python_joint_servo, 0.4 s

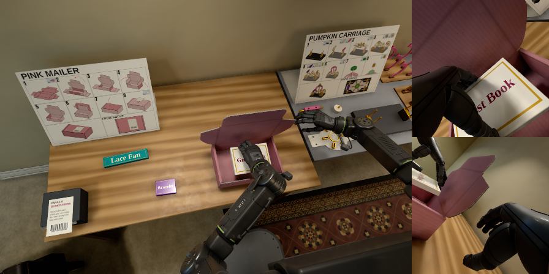R joints 22 41 -35 61 141 -57 -108, 529 -218 108, 31 58 -76, 36 67 65, 48, tips 13 9 105, 18 70 105, 3 70 105, -11 70 102, -23 71 92. L joints 8 10 -50 108 -25 -76 51, 437 15 103, 18 0 -98, -98 2 -18, 81, tips 13 16 101, 18 -93 103, 4 -92 104, -10 -92 101, -24 -85 88. Torso joints 809. Base. Camera 176 286 925, 41 -14 -90, -20 -98 6
right.servo_j([0.392, 0.718, -0.609, 1.062, 2.460, -0.988, -1.883])
right.gripper.move(0.048)
right.move_thumb(0.013, 0.009, 0.105)
right.move_index(0.018, 0.070, 0.105)
right.move_middle(0.003, 0.070, 0.105)
right.move_ring(-0.011, 0.070, 0.102)
right.move_little(-0.023, 0.071, 0.092)
left.servo_j([0.140, 0.166, -0.880, 1.882, -0.436, -1.323, 0.893])
left.gripper.move(0.081)
left.move_thumb(0.013, 0.016, 0.101)
left.move_index(0.018, -0.093, 0.103)
left.move_middle(0.004, -0.092, 0.104)
left.move_ring(-0.010, -0.092, 0.101)
left.move_little(-0.024, -0.085, 0.088)
torso.move(0.809)
base.move(0.000, 0.000, 0.000)

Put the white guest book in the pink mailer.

right.servo_j([0.393, 0.717, -0.609, 1.062, 2.460, -0.987, -1.882])
right.move_middle(0.003, 0.070, 0.106)
left.servo_j([0.157, 0.158, -0.859, 1.815, -0.379, -1.296, 0.887])
left.move_thumb(0.011, -0.007, 0.105)
left.move_index(0.018, -0.074, 0.108)
left.move_middle(0.005, -0.081, 0.106)
left.move_ring(-0.010, -0.086, 0.103)
